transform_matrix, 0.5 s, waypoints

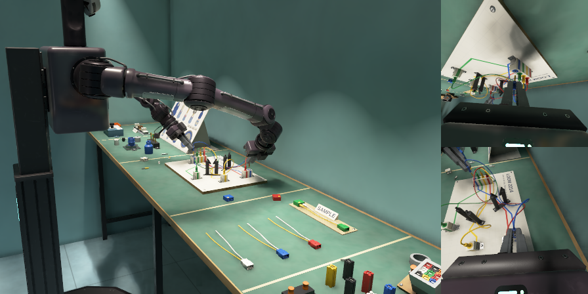R 677 -147 86, 7 70 -71, 99 -12 -1, 7. L 545 143 88, 50 -50 -71, 70 71 0, 7. Base. Camera -163 -1378 526, 48 84 -25, 87 -49 2
right matrix: 0.090 0.993 0.075 0.677 0.703 -0.116 0.701 -0.147 0.705 -0.010 -0.709 0.086; gripper: 0.007
left matrix: -0.501 0.704 0.504 0.545 0.497 0.710 -0.498 0.143 -0.708 0.001 -0.706 0.088; gripper: 0.007
base: 0.000 0.000 0.000

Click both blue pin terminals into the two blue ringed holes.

right matrix: 0.089 0.993 0.075 0.677 0.704 -0.116 0.700 -0.148 0.704 -0.010 -0.710 0.083; gripper: 0.000
left matrix: -0.500 0.705 0.503 0.545 0.499 0.709 -0.498 0.143 -0.708 0.002 -0.706 0.084; gripper: 0.000
